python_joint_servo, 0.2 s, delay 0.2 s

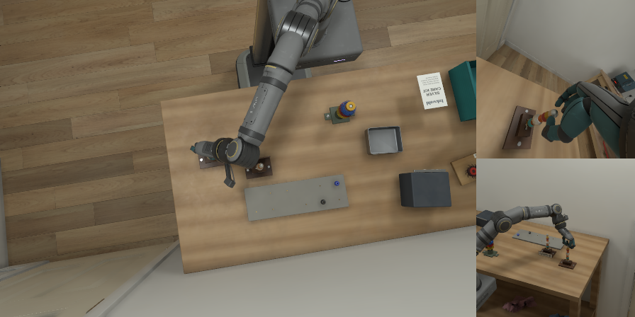R joints 37 48 4 54 -41 78 93, 454 -397 122, 0 0 -100, -47 -88 0, 13, tips 14 21 91, 14 57 91, 5 37 60. Torso joints 524. Base. Camera 579 -324 1011, -11 2 -99, 16 99 0
arm.servo_j([0.640, 0.830, 0.075, 0.940, -0.717, 1.364, 1.619])
arm.gripper.move(0.013)
arm.move_thumb(0.014, 0.021, 0.091)
arm.move_index(0.014, 0.057, 0.091)
arm.move_middle(0.005, 0.037, 0.060)
torso.move(0.524)
base.move(0.000, 0.000, 0.000)

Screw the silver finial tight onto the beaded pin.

arm.servo_j([0.639, 0.824, 0.076, 0.911, -0.713, 1.391, 1.597])
arm.gripper.move(0.012)
arm.move_thumb(0.014, 0.020, 0.091)
arm.move_index(0.014, 0.058, 0.091)
arm.move_middle(0.005, 0.037, 0.063)
